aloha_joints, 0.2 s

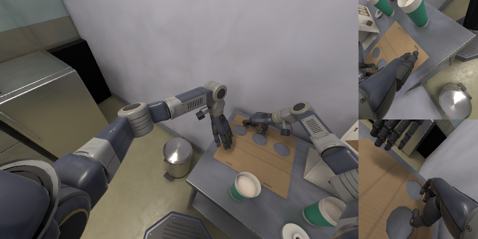R joints 38 66 -77 37 104 -67 -82, 620 -266 32, 4 1 -100, 36 93 2, 26, tips 16 18 107, 16 75 107, 6 43 74, -10 40 66, -22 39 60. L joints -4 70 -71 47 79 -84 -73, 524 -46 72, 16 30 -94, 46 82 35, 30, tips 55 -104 74, 27 -143 97, 5 -154 102, -17 -145 97, -40 -125 83. Torso joints 591. Base. Camera 110 15 648, 63 14 -77, 21 -98 0
[-0.068, 1.222, -1.239, 0.812, 1.374, -1.471, -1.272, 0.31, 0.055, -0.104, 0.074, 0.027, -0.143, 0.097, 0.005, -0.154, 0.102, -0.017, -0.145, 0.097, -0.040, -0.125, 0.083, 0.657, 1.160, -1.339, 0.652, 1.808, -1.170, -1.429, 0.27, 0.016, 0.018, 0.107, 0.016, 0.075, 0.107, 0.006, 0.043, 0.074, -0.010, 0.040, 0.066, -0.022, 0.039, 0.060, 0.591, 0.000, 0.000, 0.000]

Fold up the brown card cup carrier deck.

[-0.073, 1.197, -1.241, 0.795, 1.361, -1.443, -1.291, 0.31, 0.056, -0.104, 0.074, 0.027, -0.143, 0.097, 0.005, -0.153, 0.102, -0.018, -0.145, 0.097, -0.041, -0.125, 0.083, 0.658, 1.160, -1.339, 0.653, 1.808, -1.170, -1.428, 0.28, 0.016, 0.018, 0.106, 0.016, 0.075, 0.107, 0.006, 0.043, 0.075, -0.010, 0.040, 0.066, -0.021, 0.040, 0.059, 0.591, 0.000, 0.000, 0.000]
